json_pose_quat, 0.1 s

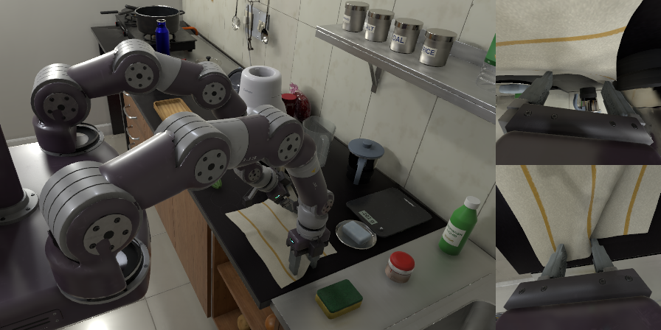R 531 -92 13, 0 -1 -100, 100 -1 0, 47. L 638 136 38, 74 1 -68, 17 97 19, 93. Base. Camera 56 -612 789, 40 72 -57, 89 -45 6
{"right": {"position": [0.531, -0.092, 0.013], "rotation": [0.003, 0.710, 0.704, -0.001], "gripper": 0.047}, "left": {"position": [0.638, 0.136, 0.038], "rotation": [0.399, 0.116, 0.908, 0.055], "gripper": 0.093}, "base": [0.000, 0.000, 0.000]}

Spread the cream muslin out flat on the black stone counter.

{"right": {"rotation": [0.005, 0.710, 0.704, 0.000], "gripper": 0.065}, "left": {"position": [0.638, 0.137, 0.039], "gripper": 0.094}}
